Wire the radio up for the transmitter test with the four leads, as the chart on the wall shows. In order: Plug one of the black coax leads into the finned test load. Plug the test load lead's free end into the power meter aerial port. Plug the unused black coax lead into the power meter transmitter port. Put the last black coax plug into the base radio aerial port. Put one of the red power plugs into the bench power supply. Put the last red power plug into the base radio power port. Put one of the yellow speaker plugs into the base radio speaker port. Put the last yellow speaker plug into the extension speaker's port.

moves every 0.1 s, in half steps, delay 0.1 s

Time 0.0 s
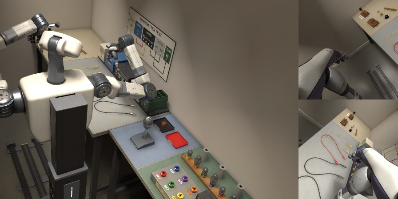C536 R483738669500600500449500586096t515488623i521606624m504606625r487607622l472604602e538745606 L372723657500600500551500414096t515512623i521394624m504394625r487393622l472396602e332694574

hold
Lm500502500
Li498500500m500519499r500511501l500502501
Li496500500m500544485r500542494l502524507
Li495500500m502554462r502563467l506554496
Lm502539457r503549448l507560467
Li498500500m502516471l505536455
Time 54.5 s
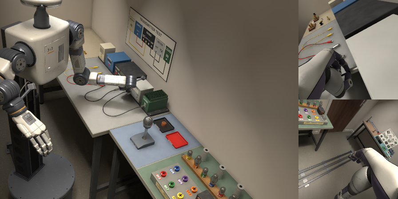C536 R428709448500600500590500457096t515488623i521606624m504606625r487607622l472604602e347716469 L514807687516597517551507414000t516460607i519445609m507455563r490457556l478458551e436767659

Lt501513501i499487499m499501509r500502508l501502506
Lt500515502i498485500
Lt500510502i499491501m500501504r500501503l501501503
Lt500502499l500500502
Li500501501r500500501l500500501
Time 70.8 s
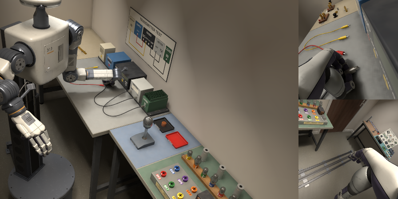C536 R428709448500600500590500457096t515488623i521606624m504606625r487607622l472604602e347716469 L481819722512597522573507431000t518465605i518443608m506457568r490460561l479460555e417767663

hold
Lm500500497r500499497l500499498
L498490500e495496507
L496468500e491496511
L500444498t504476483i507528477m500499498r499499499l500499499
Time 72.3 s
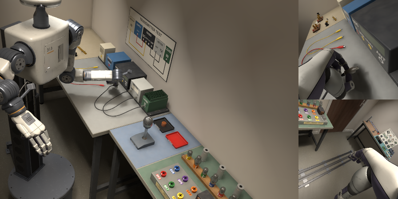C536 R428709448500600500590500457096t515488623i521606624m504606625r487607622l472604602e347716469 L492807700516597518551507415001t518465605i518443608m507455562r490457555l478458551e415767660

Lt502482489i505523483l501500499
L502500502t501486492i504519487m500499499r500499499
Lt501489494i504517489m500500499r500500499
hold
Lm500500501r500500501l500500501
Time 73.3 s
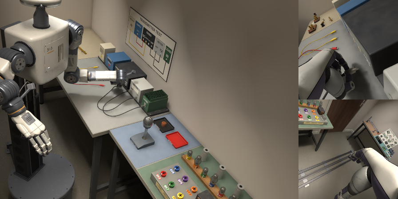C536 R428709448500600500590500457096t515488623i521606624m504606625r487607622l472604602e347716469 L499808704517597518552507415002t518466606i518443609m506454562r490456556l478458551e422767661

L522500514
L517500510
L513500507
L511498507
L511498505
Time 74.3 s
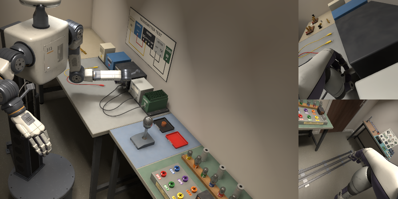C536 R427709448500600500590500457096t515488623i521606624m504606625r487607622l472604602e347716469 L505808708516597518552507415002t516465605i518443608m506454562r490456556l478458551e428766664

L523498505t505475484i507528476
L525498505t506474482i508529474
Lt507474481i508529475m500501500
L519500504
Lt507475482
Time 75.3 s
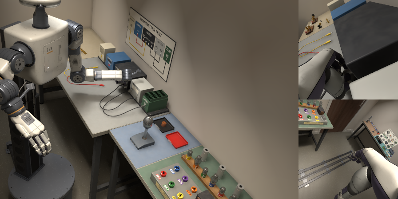C536 R427709448500600500590500457096t515488623i521606624m504606625r487607622l472604602e347716469 L506808708517597518552507415000t516463604i518441608m507455562r490456556l478458551e429766664

L494500501
L494500501
Lt504477484i507528478
Lt504475482i507530476
hold
Li507530475
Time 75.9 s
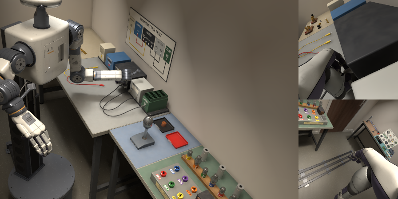C536 R428709448500600500590500457096t515488623i521606624m504606625r487607622l472604602e347716469 L506808708518597518552507415000t517464605i518441608m507455562r490456556l478458551e428766664

Lt503482490i505522486
Lt501496498i501506498
Lt500501500i500499500
Lt500503500i500497499
L496502500t500506501i499493499m500500501r500501501l500501501
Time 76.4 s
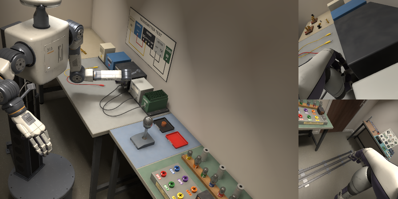C536 R428709448500600500590500457096t515488623i521606624m504606625r487607622l472604602e347716469 L506808708518597518552507415004t517466605i518439609m507455562r490456556l478458551e428766664

Lt500510502i499491499m500501506r500502503l500502503
Lt500509501i499494499m500500507r500502506l501502505
L500500498t501503500m500500506l501503504
Lt501499499i500501500m500500506r500500502l501501504
Lm500501505r500500502l501500504
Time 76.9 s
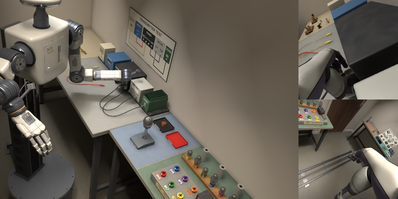C536 R428709448500600500590500457096t515488623i521606624m504606625r487607622l472604602e347716469 L505808708517597518552507415016t517475606i517432607m507456571r490459562l478461556e428767664

L498494498t500499500l500499503
L487478493r500500502l500500502
L473462491500502500500r500500502
L452454500500508500500
L436460518500514500500e425492527
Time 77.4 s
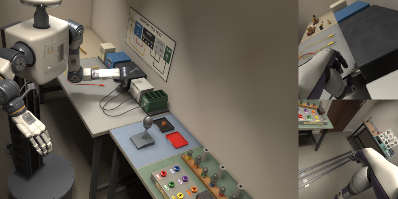C536 R428709448500600500590500457096t515488623i521606624m504606625r487607622l472604602e347716469 L500801707518597518550507414014t517474606i517433608m507457574r490459565l478461560e422767664

L424478541500522500500r500501501e404482538
L422494558500528500500e389466550
L419500564500530500500r500501501e379442579
L419500564500530500500e378420595
L419506562500530500500e388404590
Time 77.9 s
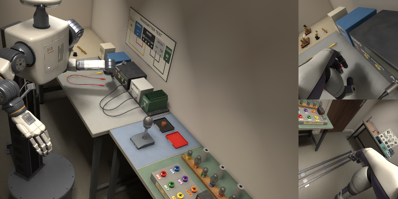C536 R428709448500600500590500457096t515488623i521606624m504606625r487607622l472604602e347716469 L480799720522597513528507404014t517474606i517433608m506457574r490460566l479461560e393755681

L419514560500530500500e397400567
L424526557500526500500e414416535
L432534553500522500500e433438512
L448534540500518500500e454458503
L465526526500514500500e474474501
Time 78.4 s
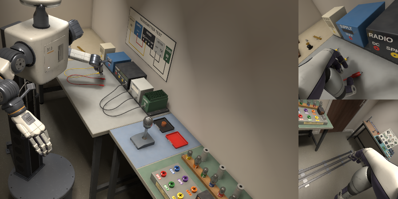C536 R428709448500600500590500457096t515488623i521606624m504606625r487607622l472604602e347716469 L461805734524597508506507400014t517474606i517433608m506457574r490460566l479461560e373736690

L483514512e488488499
Le496498500
hold
hold
L512514499
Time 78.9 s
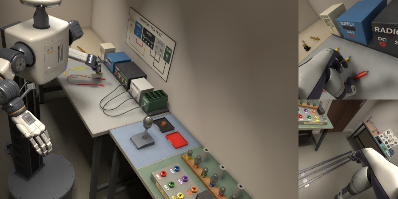C536 R428709448500600500590500457096t515488623i521606624m504606625r487607622l472604602e347716469 L459807735524597507503507400014t517474606i517433608m506457574r490460566l479461560e371734690

L522528499
L526536499
L522536499
L514530498
L508526499e514512498
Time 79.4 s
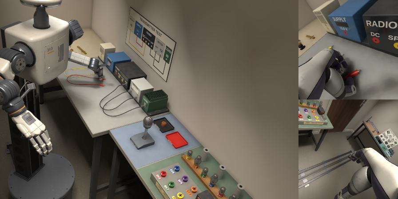C536 R428709448500600500590500457096t515488623i521606624m504606625r487607622l472604602e347716469 L464815735524597507503507400014t517474606i517433608m506457574r490460566l479461560e377741689

L502522500e510506499
L500518500e508506497
L500512500e503506496
Le502504498
hold
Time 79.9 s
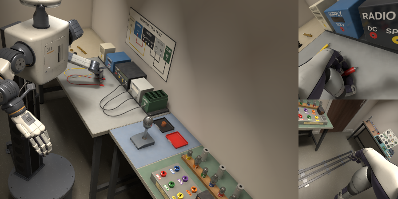C536 R428709448500600500590500457096t515488623i521606624m504606625r487607622l472604602e347716469 L465818735524597507503507400014t517473605i517433608m507457574r490460566l479461560e379742689

hold
Lt500496501i500505500
hold
Li500505500
Lt500497501i501505500
Li501505500
Lt500501501i501505500
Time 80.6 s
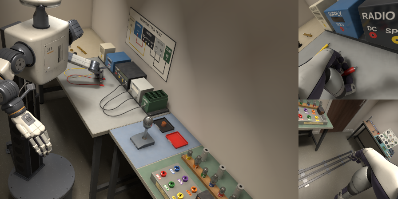C536 R428709448500600500590500457096t515488623i521606624m504606625r487607622l472604602e347716469 L465818735524597507503507400007t517470606i518440608m507457574r490460566l479461560e379742689

Lt500503500i500505500
Lt500498499i500503498
Lt501487495i502510493m500500498r500500498l500500498
Lt502476489i504518486m500500497r500500497l501500497
Lt504472482i506523480m500500497r500500497
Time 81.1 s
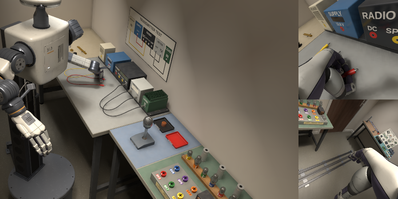C536 R428709448500600500590500457096t515488623i521606624m504606625r487607622l472604602e347716469 L465819735524597507503507400001t518467605i519445606m507457573r490460565l478461558e379742689

Lt504474483m500500497r500500497l501499497
Lt503474483i506525480m500500497r500500497
Lt502478487i505522484m500500497r500500497l500500498
Lt501482490i504520487m500500497r500500497l500500498
Lt501480487i505522484m500500497l500500498
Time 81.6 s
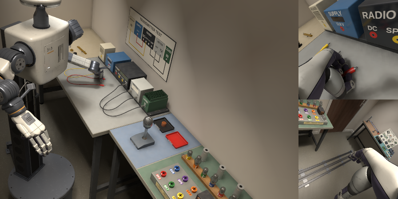C536 R428709448500600500590500457096t515488623i521606624m504606625r487607622l472604602e347716469 L465819735524597507503507400000t519465605i519444607m507457568r490460560l479460554e379742689

Lt502477485i506524481m500500497r500499497l500499498
Lt503475482i507526478m500500497l500499498
L498492500t503474481i507527477m500499498
L498470500r499499499l500499499
L498450502t503475482i507526478m500499499e486478514
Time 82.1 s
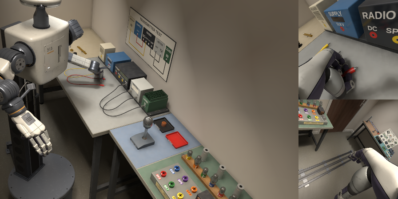C536 R428709448500600500590500457096t515488623i521606624m504606625r487607622l472604602e347716469 L465817735524597507503507400000t519464605i519444607m507456563r491459557l479459551e378741689

L497438506500498500500t502479486i506524482m500499498r499499499l500499499e484472518
L492434515500492500500t501483489i505520485m500499497r500499498l500499498e486472518
L484436532500482500500t501487492i504517489e492478515
L479450543500474500500t500489494i503515491r500498499e499488512
L477468547500470500500m500500501l500500501e508508499
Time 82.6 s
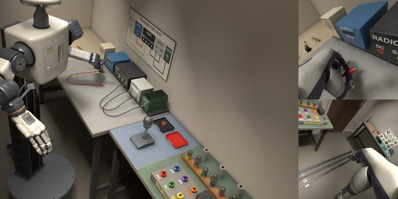C536 R428709448500600500590500457096t515488623i521606624m504606625r487607622l472604602e347716469 L462801740523597509512507401000t519465606i519444608m507454560r490458554l478458549e375735693

L476486549500468502500e518532482
L474498549498466502500e526538481
L473508547500466502500t501486492i503516489m500500501r500500501e527528493
L475520547500470502500t501488493i503515490
L485532546500476502500
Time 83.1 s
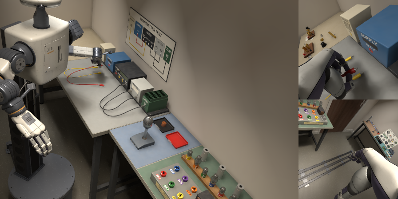C536 R428709448500600500590500457096t515488623i521606624m504606625r487607622l472604602e347716469 L455800753519597515540507409001t518465606i519444608m507454562r490456555l478458550e381742690

L499542540500480502500
L514536537502486500500t501486492i504516489
L524524529t501483490i504518487
L522508519500498500500t502480487i505521484
L513502507t501484490i504518487
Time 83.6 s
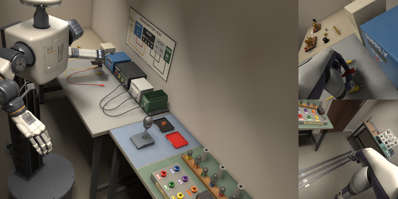C536 R428709448500600500590500457096t515488623i521606624m504606625r487607622l472604602e347716469 L457808762516597517551507414001t518465606i519444608m507454562r490457556l478458550e391746693

Lt501488493i503514490
hold
hold
L513500508500502502500
L526500517
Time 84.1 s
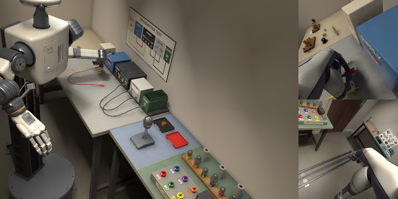C536 R428709448500600500590500457096t515488623i521606624m504606625r487607622l472604602e347716469 L458808763516597517551507415001t518465606i519444608m507454562r490457556l478458550e392746694

L535500520498502502500e535496526
L531500520498502504500
L524498515
L517498510
L513498507
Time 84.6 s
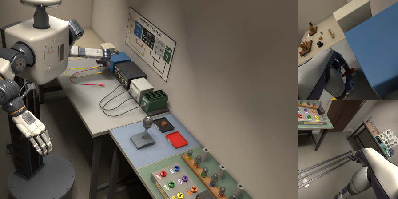C536 R428709448500600500590500457096t515488623i521606624m504606625r487607622l472604602e347716469 L465808768514598516550507414001t518465606i519444608m507454562r490457556l478458550e400746698

L513498505
L511500505
L511500505
L515500504t501486492i503516489
L517500504t502483490i504519487
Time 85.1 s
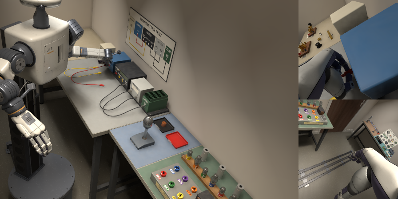C536 R427709448500600500590500457096t515488623i521606624m504606625r487607622l472604602e347716469 L467808769514598516550507414001t517465606i519444608m507454562r490457556l478458550e402746699

L519498504t503480488i505521484
L523498503t503478485i505523481
L525498505t504475483i506525479
L527498507t505473481i507527476
L527498505500502498500
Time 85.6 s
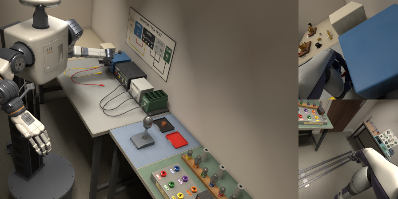C536 R427709448500600500590500457096t515488623i521606624m504606625r487607622l472604602e347716469 L469808769514598516551507414000t516464605i519444608m507454562r490457556l478458550e405746700

hold
Lt506474480
hold
hold
L510500503
L502500502
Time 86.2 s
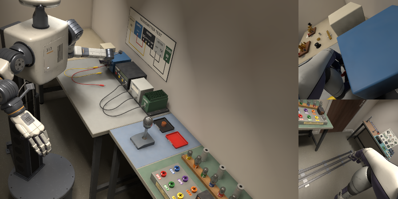C536 R427709448500600500590500457096t515488623i521606624m504606625r487607622l472604602e347716469 L470808769514598516551507414000t516463605i518443608m507454562r490457556l478458550e404746700

L496500500
L492500499
hold
Lt503477483i506525480
Lt502479485i505523482
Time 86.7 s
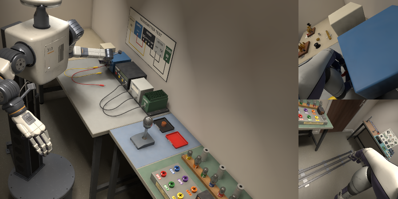C536 R428709448500600500590500457096t515488623i521606624m504606625r487607622l472604602e347716469 L469808769514598516550507413000t518464605i519444608m507454562r490457556l478458550e403746699

Lt503476482i506525479
Lt504474479i507527476
Lt501485491i503516490
Lt500501500i500501500
Lt500502500i500498500
Lt500504500i500496500
Lt499510500i499490499m500501503r500501502l500501502
L496502500t499511500i499490499m500502507r500504504
